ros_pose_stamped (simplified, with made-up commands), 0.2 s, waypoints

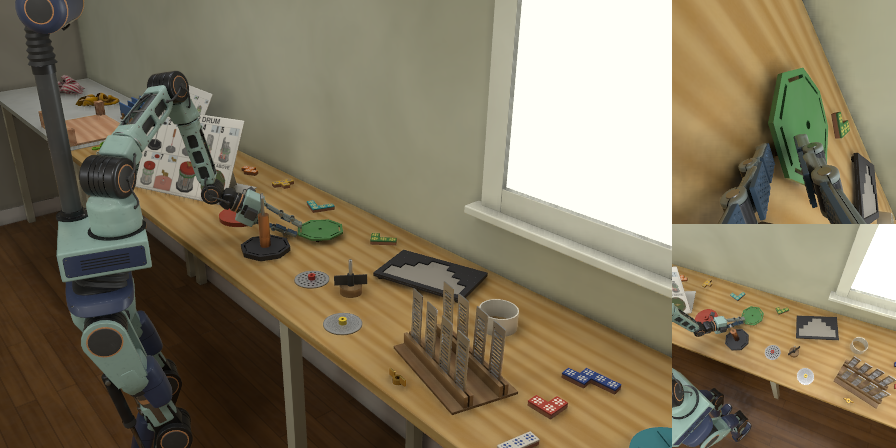R 561 202 880, 84 -25 -48, 46 -14 88, 25. Base. Camera 52 -1755 1809, 29 86 -42, 94 -33 -2
pose: {position: {x: 0.5609, y: 0.2016, z: 0.8803}, orientation: {x: 0.691, y: 0.513, z: 0.304, w: 0.407}}
gripper: {position: 0.0253}
base: {forward: 0.0000, left: 0.0000, turn_left: 0.000}

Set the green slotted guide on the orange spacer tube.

pose: {position: {x: 0.5699, y: 0.2001, z: 0.8793}, orientation: {x: 0.691, y: 0.514, z: 0.305, w: 0.406}}
gripper: {position: 0.0255}
